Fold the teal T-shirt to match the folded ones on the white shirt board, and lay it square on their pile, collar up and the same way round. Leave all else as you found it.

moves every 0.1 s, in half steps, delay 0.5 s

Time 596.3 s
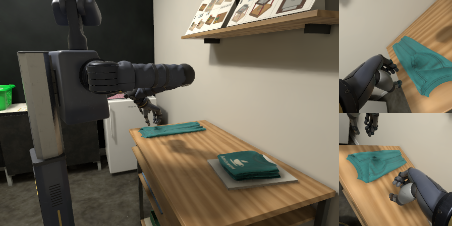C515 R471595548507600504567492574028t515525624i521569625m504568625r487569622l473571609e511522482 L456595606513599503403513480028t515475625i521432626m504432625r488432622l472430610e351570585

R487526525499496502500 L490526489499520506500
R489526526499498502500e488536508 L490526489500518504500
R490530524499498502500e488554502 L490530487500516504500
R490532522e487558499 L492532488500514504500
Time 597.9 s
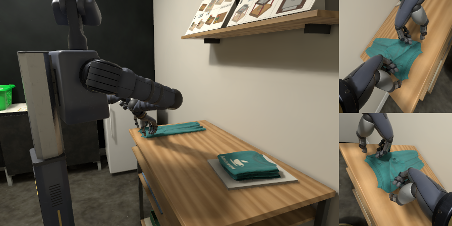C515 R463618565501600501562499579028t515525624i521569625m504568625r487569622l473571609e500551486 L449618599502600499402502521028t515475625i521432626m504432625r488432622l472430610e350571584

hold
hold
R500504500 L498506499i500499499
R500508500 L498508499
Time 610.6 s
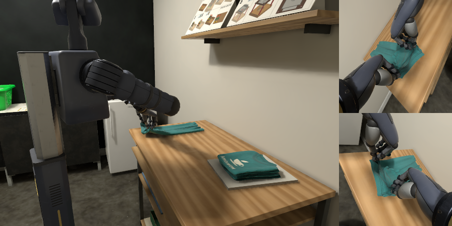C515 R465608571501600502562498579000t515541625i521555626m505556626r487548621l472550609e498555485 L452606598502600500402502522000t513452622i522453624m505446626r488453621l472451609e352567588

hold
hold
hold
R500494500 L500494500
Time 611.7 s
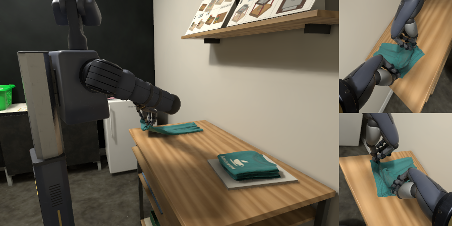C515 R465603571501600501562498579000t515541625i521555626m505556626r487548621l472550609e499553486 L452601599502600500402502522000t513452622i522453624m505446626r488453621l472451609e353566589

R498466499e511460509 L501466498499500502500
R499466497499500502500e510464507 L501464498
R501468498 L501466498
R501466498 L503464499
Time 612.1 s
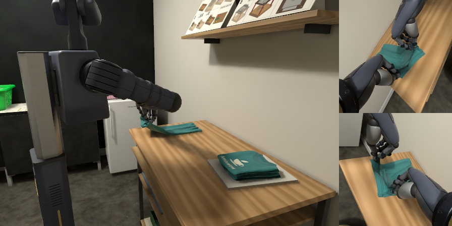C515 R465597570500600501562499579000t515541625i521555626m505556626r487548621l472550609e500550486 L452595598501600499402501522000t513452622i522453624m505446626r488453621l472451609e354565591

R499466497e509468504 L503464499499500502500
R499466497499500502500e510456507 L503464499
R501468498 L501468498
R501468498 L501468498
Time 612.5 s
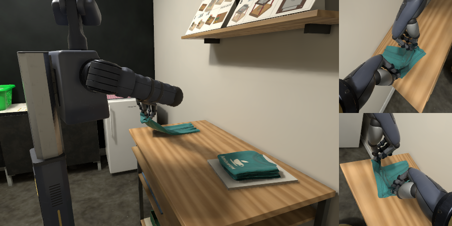C515 R464590570500600501562500578000t515541625i521555626m505556626r487548621l472550609e502543488 L453588598500600499402501522000t513452622i522453624m505446626r488453621l472451609e356562593

R499470497 L503470499
R499472497 L503472499499500502500
R499476497499500502500 L501474498
R500478500e504474502 L501476498
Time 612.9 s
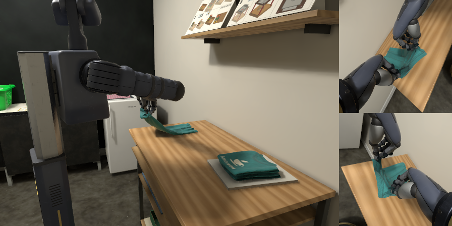C515 R464583570499600501562500579000t515541625i521555626m505556626r487548621l472550609e504536489 L453580598500600499402500521000t513452622i522453624m505446626r488453621l472451609e358560595

R500480500e506466501 L501480498
R499482497e504472502 L503482499
R499490497e502484501
L500496500
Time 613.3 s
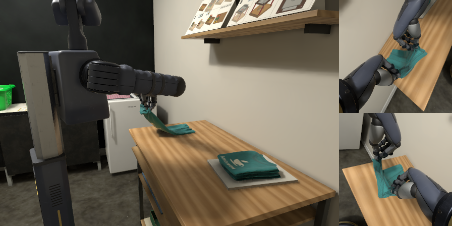C515 R464577569498600501562500579000t515541625i521555626m505556626r487548621l472550609e504533489 L454574598499600498402499521000t513452622i522453624m505446626r488453621l472451609e360558597

hold
hold
hold
hold
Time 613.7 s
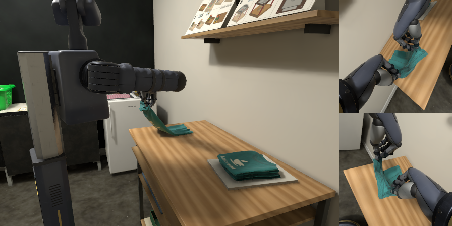C515 R464573569498600500562501578000t515541625i521555626m505556626r487548621l472550609e505528489 L454570598499600498402499521000t513452622i522453624m505446626r488453621l472451609e362557598

hold
R497498497 L497498497
R493498495 L492498494
R491498492 L489496491
R487498490 L487496490
R487498490 L487494490
R485498489 L485494489
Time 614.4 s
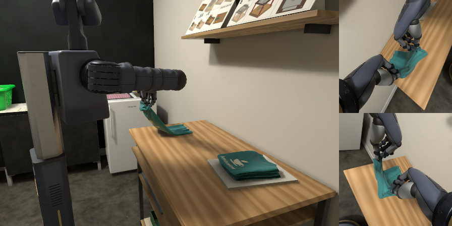C515 R464573569498600500562501578000t515541625i521555626m505556626r487548621l472550609e505527489 L454570598499600498402499522000t513452622i522453624m505446626r488453621l472451609e361557598

R486498487 L484494487
R484498487 L485494485
R484496487 L484494487
R486496487 L485496489
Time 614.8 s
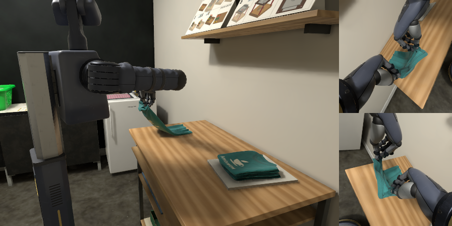C515 R462573567498600500562501578000t515541625i521555626m505556626r487548621l472550609e505527490 L451569596499600498402499522000t513452622i522453624m505446626r488453621l472451609e359556597

R487498490 L487496490
R487500490 L487494490
R489498491 L489496491
R492498492 L491496492
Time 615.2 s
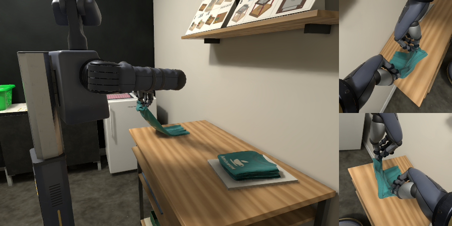C515 R459573565498600500562501578000t515541625i521555626m505556626r487548621l472550609e504527490 L448568593499600498402499522000t513452622i522453624m505446626r488453621l472451609e355555597

hold
hold
R498500499
hold
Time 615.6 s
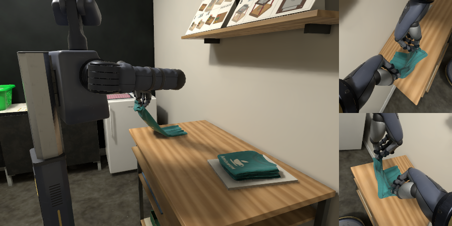C515 R456572563498600500562501579000t515541625i521555626m505556626r487548621l472550609e504527491 L445567591499600498402499521000t513452622i522453624m505446626r488453621l472451609e352554597

hold
hold
hold
R508500501 L508500501
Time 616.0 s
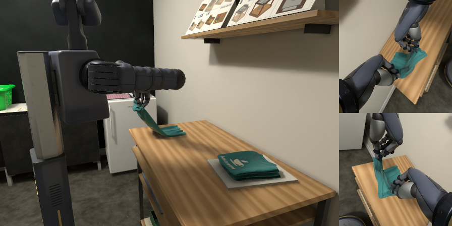C515 R455572562498600500562501578000t515541625i521555626m505556626r487548621l472550609e504527491 L444567590499600498402499521000t513452622i522453624m505446626r488453621l472451609e351553596

R516500503499500502500 L516500503499500502500
R521502502 L521500502
R521502502499500502500 L523502503
R520502504 L523502503499500502500
R520502504 L522504505
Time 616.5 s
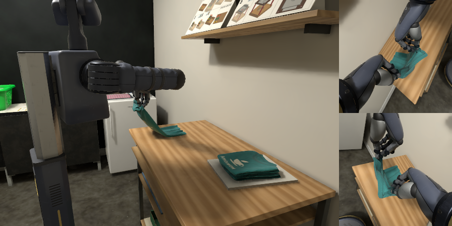C515 R455572562498600500562501579000t515541625i521555626m505556626r487548621l472550609e504527490 L444567590499600498402499522000t513452622i522453624m505446626r488453621l472451609e352553597

R522504505499500502500 L524504506
R524506504 L526506505501500503500
R526506505499500502500e511510485 L528506506
R526506505499500502500 L528508506499500502500
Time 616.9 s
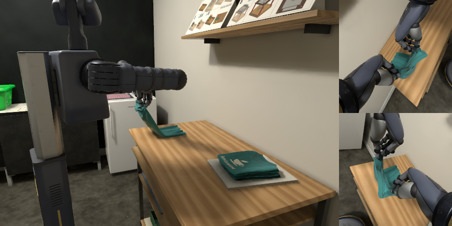C515 R459572563497600500562502579000t515541625i521555626m505556626r487548621l472550609e506527488 L449567591497600498402498522000t513452622i522453624m505446626r488453621l472451609e358555598

R525506507 L527508507
R525508507501500503500 L527508507499500502500
R525510507 L525510507
R525510507499500502500 L527510507499500502500
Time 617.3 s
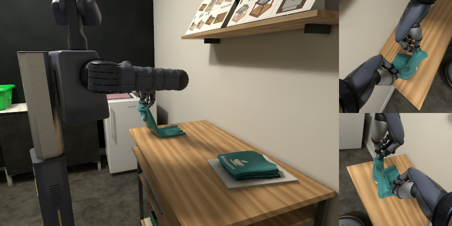C515 R465574564495600499562504579000t515541625i521555626m505556626r487548621l472550609e508528486 L455568593495600498402496522000t513452622i522453624m505446626r488453621l472451609e365557598

R525510507498500504500 L527512507499500502500
R525512507 L527514507499500502500
R525516507499500502500 L527520507500500504500
R525518509498500504500 L526522509
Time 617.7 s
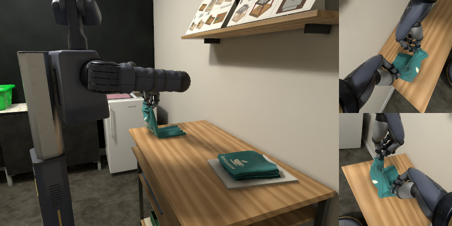C515 R470575565494600499562504579000t515541625i521555626m505556626r487548621l472550609e510529483 L460570594494600497403495522000t513452622i522453624m505446626r488453621l472451609e371558598

R523522508 L525524509499500502500
R523524508498500504500 L525526509499498502500
R523526508 L525528509499500502500
R523526508499500502500 L526530509499500502500
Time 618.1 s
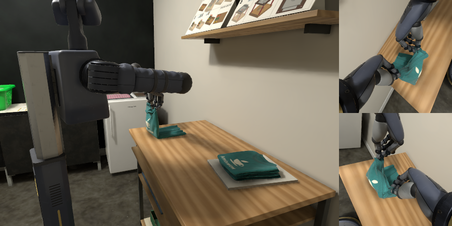C515 R475578567492600498562506579000t515541625i521555626m505556626r487548621l472550609e511530481 L466573596492600496403493522000t513452622i522453624m505446626r488453621l472451609e377559598

R523526508500500504500 L526530509498500504500
R523526508 L525530509
R525526509498500504500 L526528509499500502500
R525526509 L526528509501500503500
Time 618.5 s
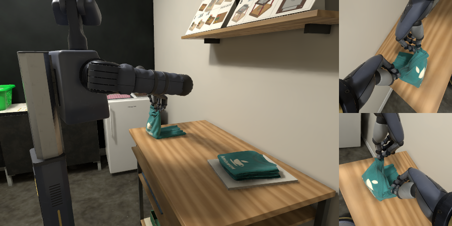C515 R481583569489599497561509578000t515541625i521555626m505556626r487548621l472550609e511533480 L472580598490599495403491522000t513452622i522453624m505445626r488453621l472451609e382561597

R523524508499500502500 L526528509501500503500
R523524508501500503500 L526526509499500502500
R525524509499500502500 L526526509499500502500
R525524509498500504500 L525526509499500502500
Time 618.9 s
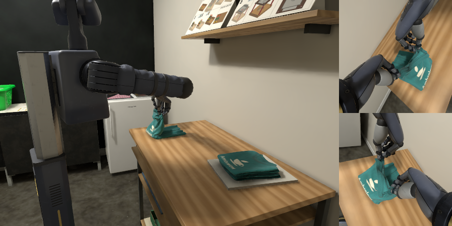C515 R485588570487599496561511578000t515541625i521555626m505556626r487548621l472550609e511535479 L477585600488599494403489522000t513452622i522453624m505445626r488453621l472451609e388562596

R523524508 L525526509499498502500
R523524508 L525526509499498502500
R521524507499500502500 L525526509501500503500
R521524507 L525526509
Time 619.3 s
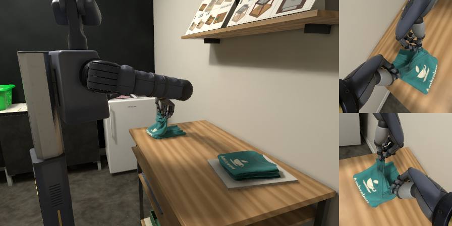C515 R490594572485599496561513578000t515541625i521555626m505556626r487548621l472550609e511538479 L482591602486599493403487522000t513452622i522453624m505445626r488453621l472451609e394563594

R521522507501500503500 L525524509499500502500
R521520507501500503500 L523522508499500502500
R521520507499500502500 L521522507
R519520506499500502500 L521524507499500502500
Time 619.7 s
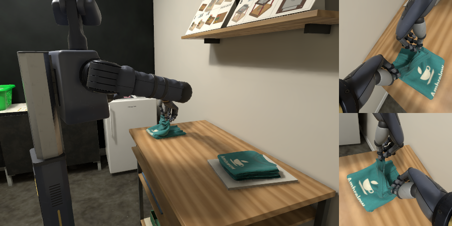C515 R496600574483598494560515578000t515541625i521555626m505556626r487548621l472550609e510540479 L488598604483598493403485522000t513452622i522453624m505445626r488453621l472451609e400563592

R517520505499500502500 L521522507
R517520505 L521520507
R517518505 L517520505502500501500
R517516507499500502500 L517518507501500503500
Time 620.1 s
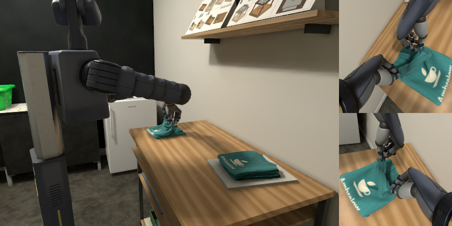C515 R500604576481598495560516578000t515541625i521555626m505556626r487548621l472550609e509542480 L493602605482598492404484522000t513452622i522453624m505445626r488453621l472451609e406562590

R515516506 L517518505
R514516504 L515518505
R514514504 L514516504500500500500
R514512504499500502500 L514514504
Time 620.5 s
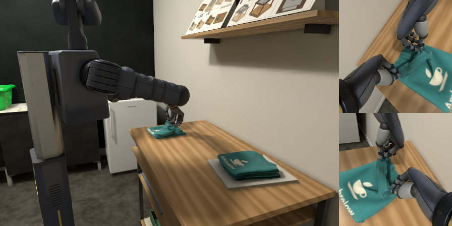C515 R503608577480598494560517578000t515541625i521555626m505556626r487548621l472550609e507544481 L497607607481598492404483522000t513452622i522453624m505445626r488453621l472451609e412561588

R511512505 L512514503499500502500
R509512504 L511512505
L507506503
R503502499
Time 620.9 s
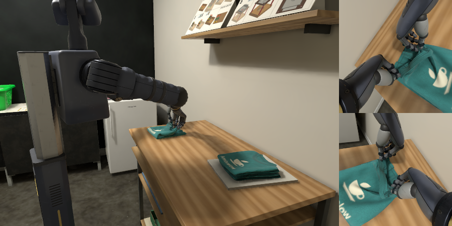C515 R507612578479598493560518578000t515541625i521555626m505556626r487548621l472550609e506545483 L501611608480598492404482522000t513452622i522453624m505445626r488453621l472451609e417559586

hold
hold
hold
hold
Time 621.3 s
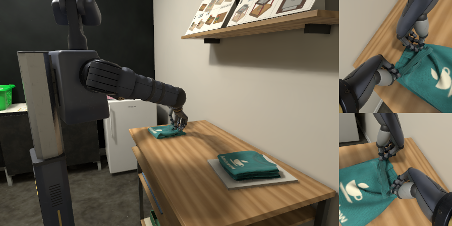C515 R509614579478597493560519578000t515541625i521555626m505556626r487548621l472550609e504546484 L503614609479597491404481522000t513452622i522453624m505445626r488453621l472451609e422557584

R502500501499500502500 L502502501501500498500
R501500503498500506500 L506502502
R501502503499500508500 L507502503501500498500
R501502503499500508500 L509502504502500496500
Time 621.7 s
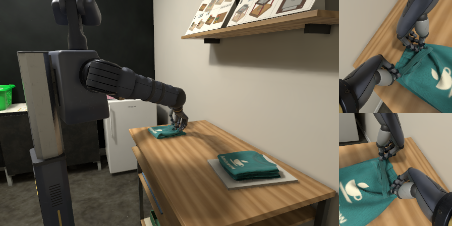C515 R509614579479597493560519578000t515541625i521555626m505556626r487548621l472550609e504546484 L503614609479597491404481522000t513452622i522453624m505445626r488453621l472451609e422557585

R503502503497500507500 L509502504
R503502503496500509500 L509502504502500496500
R503502503496500509500 L509502504502500496500
R503502503497500507500 L509504504
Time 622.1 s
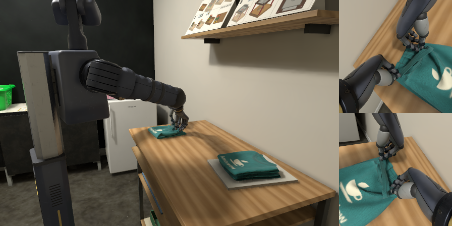C515 R509615579475597492559521578000t515541625i521555626m505556626r487548621l472550609e503546485 L504614609480598491404482522000t513452622i522453624m505445626r488453621l472451609e422557584

R503502503498500506500 L507502503501500498500
R502502501498500506500 L506502502502500496500
hold
R500500500
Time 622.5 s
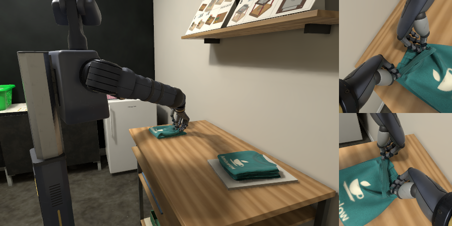C515 R510615580469595490557527577000t515541625i521555626m505556626r487548621l472550609e501546487 L506615610482598493404484522000t513452622i522453624m505445626r488453621l472451609e424556583

hold
hold
R502500501t505541476 L502500501t507469480i497518490
R503500503t504529485i499485493m500492495r500504501l500505501 L504500500t505480488i498510494m500508495r499495501l499495501
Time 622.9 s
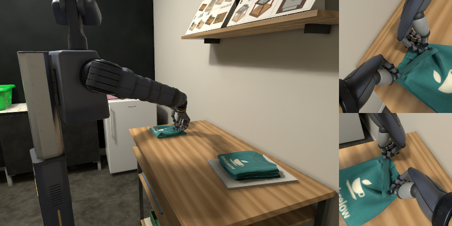C515 R510615580466593488556531577000t515541625i521555626m505556626r487548621l472550609e499546489 L507616611484598493403486522000t513452622i522453624m505445626r488453621l472451609e425555583

R503500503501500498500t501506496i500500498m499502498r500508500l499511501 L505498498501500498500t503502498i500493501m499497498r500489501l499489501
R503500503t500488499i500510499m499509499r500517500l501513500 Lt502519502i500483502m500489499r500484501l500483501
R503498503t500485500i500511500m500510500r500515500l500512500 L503500499501500498500t502523503i500484501m500489499r501489500
R502498505t500483500i500511500m500509500r500510500 L504500500501500498500t502521503i500486500m500491500r500491499l501493499
R503500503t500492500i500504500m500503500l500506500 L504500500501500498500t500508501i499494500m500497501r500495499l501496499
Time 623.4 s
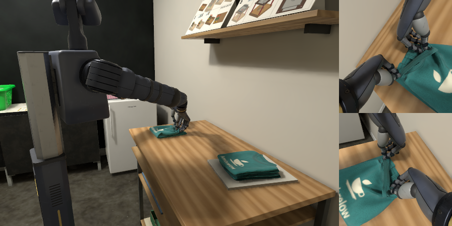C515 R510615581466593488556530577000t515541625i521555626m505556626r487549621l472551609e499546490 L507616611484598493403486522000t513452622i522453624m504445626r487452621l472450609e426555583

R503500503501500498500t500499500 L503498499501500498500r500496500
R503500503 L503500497501500498500i499500500
L503500499501500498500t500499500
R502500501
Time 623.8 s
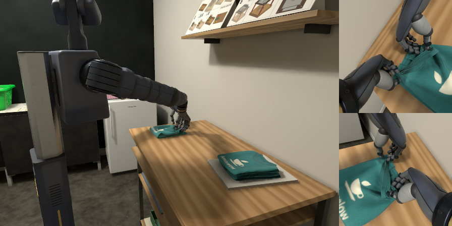C515 R511615582467594488557530577023t515528624i521566625m504566625r487566622l472565610e498546491 L508616611485599494403487522022t515472624i522436625m504434625r488437622l472434610e426555582

hold
hold
hold
R504498502502500496500 L504500500501500498500
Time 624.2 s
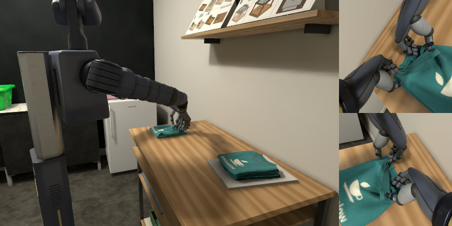C515 R511615582467594489557529577025t515527624i521567625m504567625r487567621l472569609e497546492 L509616611487599494403488521025t515473624i521434625m504433626r488433622l472432609e425556582

R509498504502500494500 L509500500502500496500
R515500506502500494500 L512498498502500494500
R515500506503500493500 L511498500502500494500
R515498506504500491500 L510498502502500494500
R517496505504500491500 L513498501501500494500
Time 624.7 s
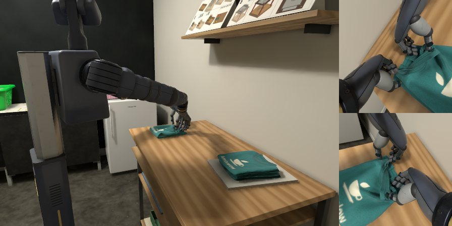C515 R512615583468594489557528577025t515527624i521567625m504567625r487567621l472569609e497546492 L509616611487599494403489521024t515473624i521434625m504433626r488433622l472432609e426556582

R517496505504500491500 L513496501501500494500
R517498505504500491500 L512496503502500494500
R518498503502500490500 L511496505502500494500
R518496503503500488500 L511496505503500493500
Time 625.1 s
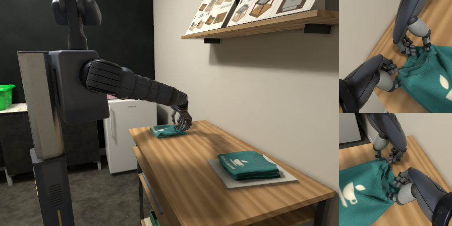C515 R515615584473596491558523578025t515527624i521567625m504567625r487567621l472569609e496545492 L512615611491600496403492521024t515473624i521434625m504433626r488433622l472432609e426556582

R519494502506500487500 L509494504503500493500
R520492498505500489500 L507494505503500493500
R522488499505500489500 L508488508503500493500
R525486498506500487500 L507486509502500494500
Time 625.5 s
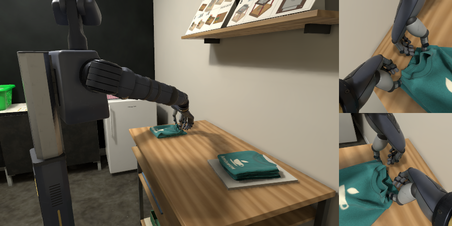C515 R519615585480598493560518578025t515527624i521567625m504566625r487567621l472569609e496545493 L515615612495600497402496521024t515473624i521434625m504433626r488433622l472432609e427555581

R523482497504500486500 L506480511502500494500
R520478498504500486500 L504478511503500493500
R514474497506500487500 L500476509503500493500
R506474496505500489500 L498474506501500494500
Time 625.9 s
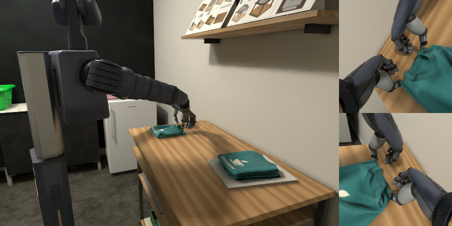C515 R524613585488599497561510579025t515527624i521567625m504566625r487567621l472569609e499544491 L517613613501600499402501521024t515473624i521434625m504433626r488433622l472432609e427556581

R497470492503500493500e522492479 L493470501
R489464486502500496500e525490474 L485466500
R482460477502500496500 L474462500
R475458472 L466458498501500498500
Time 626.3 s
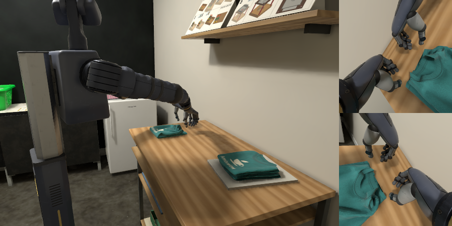C515 R529609585498600501562501579025t515527624i521567625m504566625r487567621l472569609e503542488 L518609615505600501402505521024t515473624i521434625m504433626r488433622l472432609e425556583

R470462468499500497500 L458460497
R466464468499500497500 L455464498
R464472467501500498500 L455472498500500500500
R465480470501500498500 L456480496
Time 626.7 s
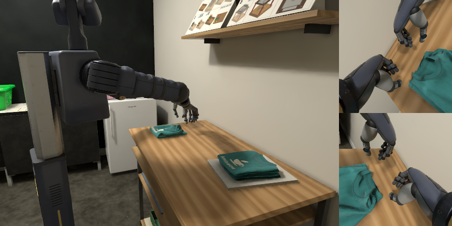C515 R526600582503600503561496579024t515527624i521567625m504566625r487567621l472569609e508539482 L514600616507600501403507521024t515473624i521434625m504433626r488433622l472432609e419557586

R466488472 L456490496
R465496476 L459496495
R464500478 L457500492
R462502477 L457500492499500502500e456504511
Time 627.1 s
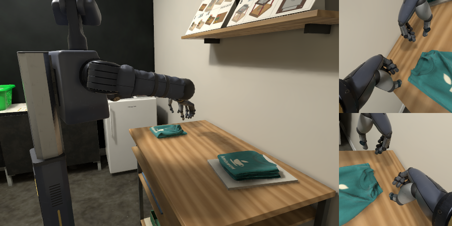C515 R520594575505600503561494579024t515527624i521567625m504566625r487567621l472569609e514535475 L506594615508600502403507521024t515473624i521434625m504433626r488433622l472432609e408561590

R459502478 L456500490498500504500
R459500480499500502500 L455500487
R460500483 L455500487
R460500483 L457500488
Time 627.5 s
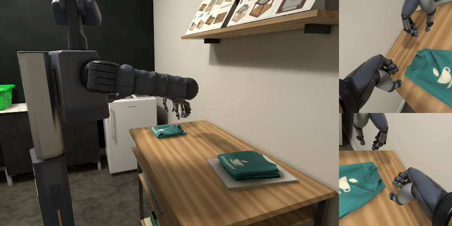C515 R513592570506600503562494579024t515527624i521567625m504566625r487567621l472569609e516535471 L497592614508600502403507521024t515473624i521434625m504433626r488433622l472432609e399564592

R460500483 L459500489499500502500
R461500485 L460500487
R463500486499500502500 L463500486497500501500
R464500487 L465500489
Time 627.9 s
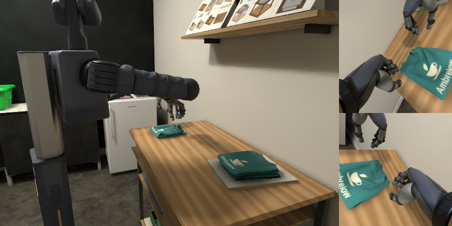C515 R504592566505600503562494579024t515527624i521567625m504566625r487567621l472569609e517535470 L487592612507600502402506521024t515473624i521434625m504433626r488433622l472432609e389565594

R466500488 L467500490499500502500
R472500490 L472500490
R483500493 L483500495
L494500498
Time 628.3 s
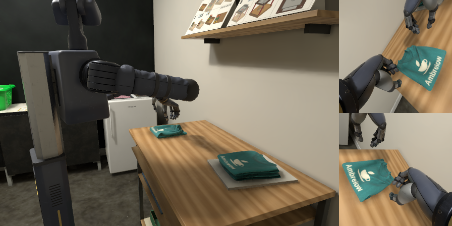C515 R495593562505600503562495578024t515527624i521567625m504566625r487567621l472569609e516536470 L478592609506600501402506521024t515473624i521434625m504433626r488433622l472432609e380566594

hold
hold
R500498489 L509500495499500502500
R501496477 L516500489
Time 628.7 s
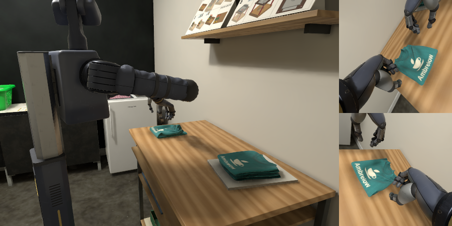C515 R490592560504600503562495578024t515527624i521567625m504566625r487567621l472569609e516536471 L473592607506600501402505521024t515473624i521434625m504433626r488433622l472432609e374565594

R505496467499500502500 L522500484499500502500
R507498464e514502469 L525502483501498503500
R506496461e512506466 L528502481501498503500
R504496460499500502500 L528504480499498502500
